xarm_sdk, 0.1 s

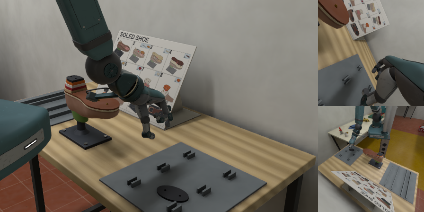R 310 381 906, 34 2 -94, 20 98 9, 34, tips 15 13 113, 15 80 113, 6 43 73. Base. Camera 641 -370 1306, -38 85 -37, 91 41 0
arm.set_servo_cartesian([309.9, 380.5, 906.4, 174.2, 19.2, 166.5])
arm.set_gripper_position(297)
arm.move_thumb(15.3, 13.0, 113.0)
arm.move_index(15.3, 79.9, 113.1)
arm.move_middle(6.3, 43.4, 72.8)
base.move(0.0, 0.0, 0.0)

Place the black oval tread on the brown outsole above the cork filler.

arm.set_servo_cartesian([345.1, 344.7, 878.5, 176.9, 25.1, 168.0])
arm.set_gripper_position(321)
arm.move_thumb(15.2, 11.1, 112.0)
arm.move_index(15.4, 82.2, 112.9)
arm.move_middle(6.2, 43.6, 74.6)
